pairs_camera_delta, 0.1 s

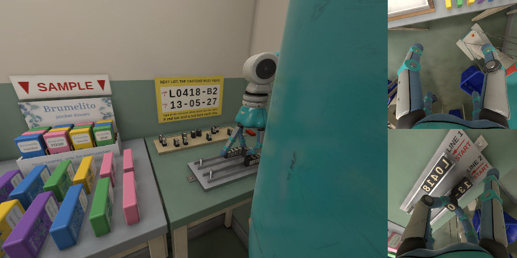R 155 57 424, 0 93 38, 35 35 -87, 16, tips 0 -15 122, 81 0 120, 0 14 121, -80 0 120. L -351 -21 -111, 0 93 37, 50 -32 80, 126, tips 0 73 123, 73 0 123, 0 -73 123, -73 0 123. Base. Head -60 22. Camera 285, 0 -93 -37

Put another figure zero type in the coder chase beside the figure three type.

R: position x=-1 y=+2 z=-4 rotation rx=-0.4 ry=-3.1 rz=-1.3 grip=-15 thumb thumb_x=+0 thumb_y=+16 thumb_z=-9 index index_x=+4 index_y=+0 index_z=-3 middle middle_x=+0 middle_y=-22 middle_z=-14 ring ring_x=-4 ring_y=+0 ring_z=-3 | L: position x=+0 y=+0 z=+0 rotation rx=+0.0 ry=+0.0 rz=-0.1 | base forward=+0 left=+0 turn_left=+0.0
